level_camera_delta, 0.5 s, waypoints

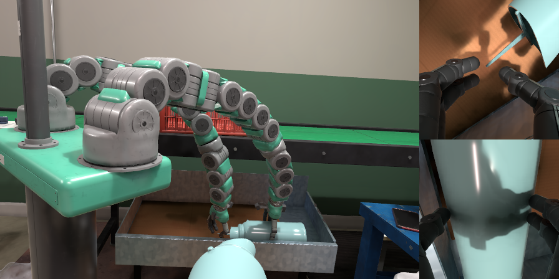R 301 642 1209, -2 95 31, -2 -31 95, 92, tips 0 -56 146, 12 53 146, -12 54 146. L 76 677 1212, 0 95 31, 71 22 -67, 22, tips 0 20 146, 12 -19 146, -12 -19 146. Camera 1061, 1 21 98, 100 -6 0

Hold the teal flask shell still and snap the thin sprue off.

R499506499499500500484t500505501i500494501m500494501 L502505503500500498494t500496499i500502500m500502500
